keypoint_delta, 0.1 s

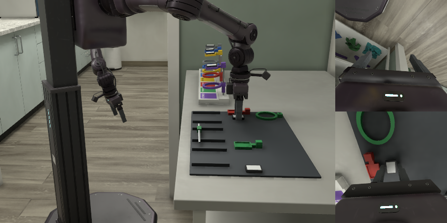R 243 463 1288, 0 100 0, -8 0 -100, 36. L -250 667 1846, 26 96 14, -48 0 88, 110. Base. Camera 1305, 0 33 94, 100 1 0

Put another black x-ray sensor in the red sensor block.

R500500500499500490501500510 L500500500 B500500500
